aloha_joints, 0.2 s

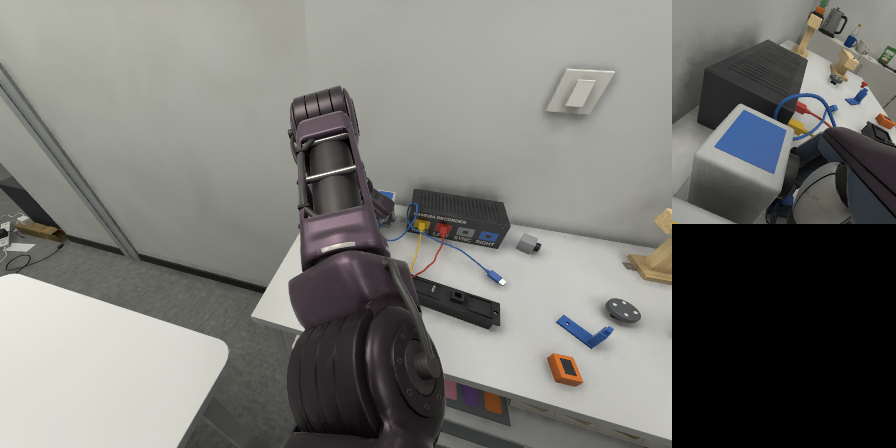R joints 132 60 127 71 146 -52 147, 93 -672 47, -6 -26 -96, -98 17 1, 9, tips 9 27 104, 21 48 105, 5 50 105, -8 36 47, -19 35 42. Torso joints 579. Base. Head -75 41. Camera 71 -81 529, 19 -73 -66, -97 -26 0
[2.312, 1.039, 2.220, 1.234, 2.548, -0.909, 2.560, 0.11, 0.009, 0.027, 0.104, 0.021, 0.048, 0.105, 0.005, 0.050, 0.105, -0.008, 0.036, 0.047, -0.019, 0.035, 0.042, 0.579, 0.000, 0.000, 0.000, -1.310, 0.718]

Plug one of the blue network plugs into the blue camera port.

[2.267, 1.071, 2.266, 1.144, 2.560, -0.965, 2.580, 0.00, 0.018, 0.064, 0.083, 0.016, 0.029, 0.095, 0.004, 0.030, 0.094, -0.008, 0.036, 0.047, -0.018, 0.035, 0.042, 0.579, 0.000, 0.000, 0.000, -1.309, 0.718]
